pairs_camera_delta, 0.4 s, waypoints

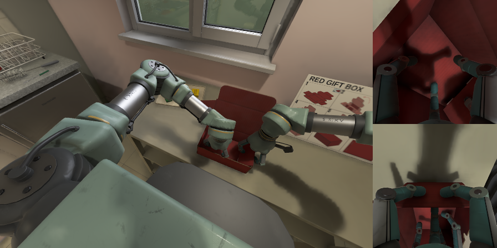R 285 134 589, 0 62 78, -82 45 -35, 39, tips 0 -29 136, 21 8 131, -27 15 144. L 159 104 647, 19 39 90, 60 -77 21, 79, tips 0 50 146, 41 -25 147, -38 -24 146. Base. Head 27 52. Camera 597, 0 -62 -78

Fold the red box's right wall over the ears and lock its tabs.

R: position x=-2 y=-1 z=+3 rotation rx=+0.1 ry=-0.2 rz=+0.0 grip=-20 thumb thumb_x=+0 thumb_y=+5 thumb_z=-5 index index_x=-14 index_y=-4 index_z=-6 middle middle_x=+5 middle_y=-2 middle_z=-2 | L: position x=+2 y=+10 z=+11 rotation rx=+0.0 ry=+0.3 rz=-1.0 grip=+22 thumb thumb_x=+0 thumb_y=+0 thumb_z=+0 index index_x=+1 index_y=-10 index_z=+1 middle middle_x=-25 middle_y=-10 middle_z=+0 | base forward=+0 left=+0 turn_left=+0.0 | head pan=+0.0 tilt=-0.2
